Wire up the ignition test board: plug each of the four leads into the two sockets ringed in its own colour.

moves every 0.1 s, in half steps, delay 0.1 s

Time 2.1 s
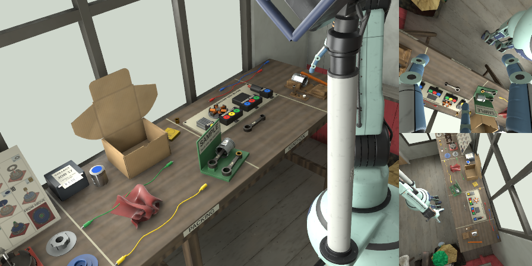C535 R608650543500600499429499430142t500418647i571541647m429541647e589560463

hold
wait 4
R495500497498502499500t500503500i497498500m503498500
R485504494496504498500t500512500i490494500m510494500
R458514486495504497500i490494500m510494500
R429526475492502498500t500510499i491495499m509495499
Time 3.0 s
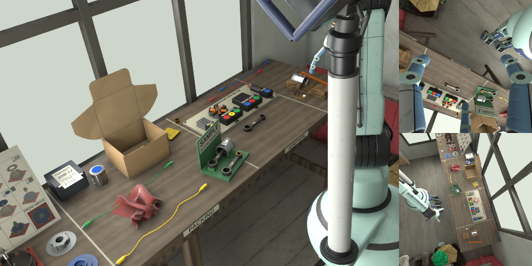C535 R607650543500600498428499431142t500420647i569540647m431540647e588560463

R406536464488500498500t500507499i491495499m509495499
R391542458485496498500t500506500i490495500m510495500
R383544456486494497500t500505500i489494500m511494500
R384544457487494495500t500506500i489494500m511494500
R383544456487494495500t500507500i490494500m510494500
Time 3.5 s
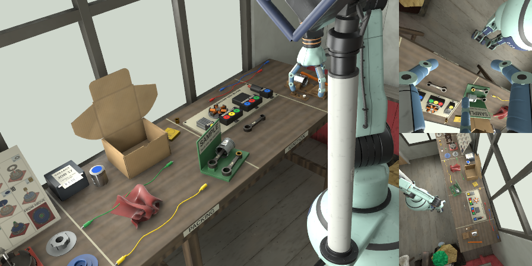C535 R581660532505599487429494430106t500436646i551530647m449530647e584560462

R383544456489496494500t500508500i490494499m510494499
R384544454491496491500t500509500i490494495m510494495
R382546453495496488500t500509500i490494492m510494492
R382544453498500487500t500509500i488493487m512493487
R384544454501502487500t500511496i489494490m511494490
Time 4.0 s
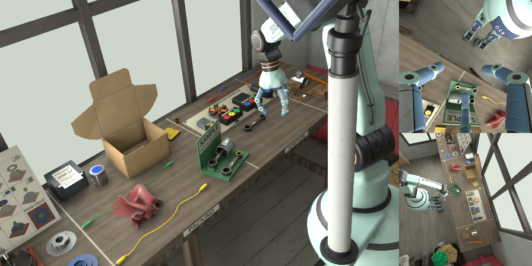C535 R550672519515597480431496427073t500448646i535520642m465520642e574563468

R382546453505502487500t500512492i490494494m510494494
R383544451509502487500t500512489i491495498m509495498
R382546449514500487500t500513490i495497500m505497500
R382548449518498487500t500510494i496497500m504497500
R382548449523496487500t500508497
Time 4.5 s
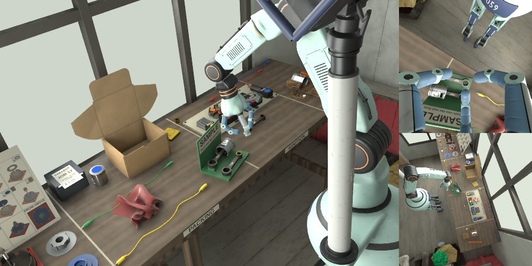C535 R519684506529595486431511428038t500467636i521512633m479512633e554571472

R383550447526494489500t500505499
R384552445531490494500t500505499
R386552446533486498500t500504500
R386554446535484499500t500504499i498499499m502499499
R396556449536482501500t500505498i494497497m506497497
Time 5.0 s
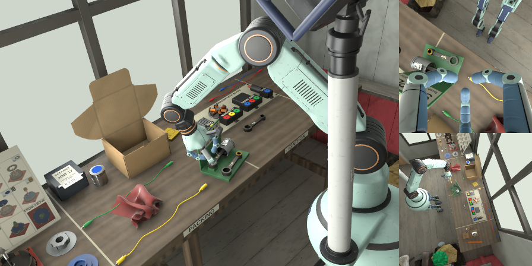C535 R491697494538592510438534429029t500476633i519510633m481510633e529585465

R417560461531486501500t500501499i497499499m503499499
R444560478527492501500t500500501i501501501m499501501
R471558495518498501500
R491550504512502500500
R501538507507504499500
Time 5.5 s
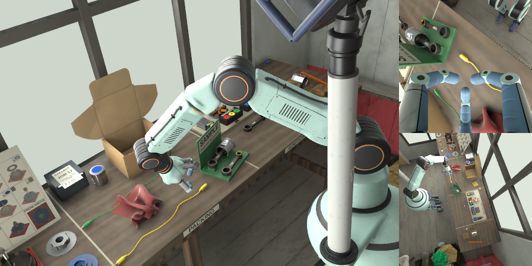C535 R469713485537584541446555436024t500479632i517510632m483510632e512604454

R502526505503504499500
R503514504
R502504501
hold
hold
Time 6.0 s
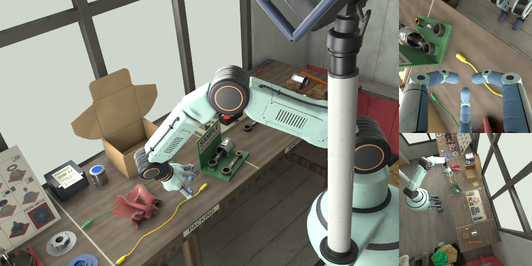C535 R470720486539582542445557439025t500479633i518510633m482510633e509609455

R515504510
R527510522
R533514527
R533520527
R532530525
